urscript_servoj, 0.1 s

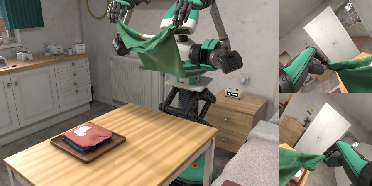R joints 108 15 -34 90 32 -96 32, 605 -70 524, 56 8 -82, 81 12 57, 0, tips 15 42 124, 21 52 126, 6 48 124, -12 47 122, -28 49 109. L joints 102 40 -23 91 51 -91 17, 602 275 524, 56 -10 -82, -82 10 -57, 0, tips 13 -40 125, 22 -51 126, 6 -52 126, -12 -47 122, -28 -49 109. Torso joints 170. Base. Camera 1517 852 604, -72 -61 -33, -64 76 -2
servoj([1.8785, 0.2675, -0.5982, 1.5669, 0.5581, -1.6829, 0.5563]) # right
rq_move(255) # right
set_thumb([0.015, 0.042, 0.124]) # right
set_index([0.021, 0.052, 0.126]) # right
set_middle([0.006, 0.048, 0.124]) # right
set_ring([-0.012, 0.047, 0.122]) # right
set_little([-0.028, 0.049, 0.109]) # right
servoj([1.7792, 0.7058, -0.4007, 1.5905, 0.8917, -1.5797, 0.2931]) # left
rq_move(255) # left
set_thumb([0.013, -0.040, 0.125]) # left
set_index([0.022, -0.051, 0.126]) # left
set_middle([0.006, -0.052, 0.126]) # left
set_ring([-0.012, -0.047, 0.122]) # left
set_little([-0.028, -0.049, 0.109]) # left
set_torso([0.170])
set_base([0.000, 0.000, 0.0000])

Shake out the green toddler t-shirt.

servoj([1.9138, 0.2468, -0.5981, 1.4969, 0.5516, -1.6530, 0.5318]) # right
set_thumb([0.022, 0.083, 0.099]) # right
set_index([0.019, 0.025, 0.112]) # right
set_middle([0.005, 0.038, 0.118]) # right
servoj([1.8311, 0.6715, -0.4207, 1.5133, 0.8754, -1.5664, 0.2610]) # left
set_thumb([0.021, -0.083, 0.099]) # left
set_index([0.018, -0.025, 0.113]) # left
set_middle([0.005, -0.039, 0.119]) # left
set_ring([-0.012, -0.048, 0.122]) # left
set_base([0.000, 0.000, 0.0001])
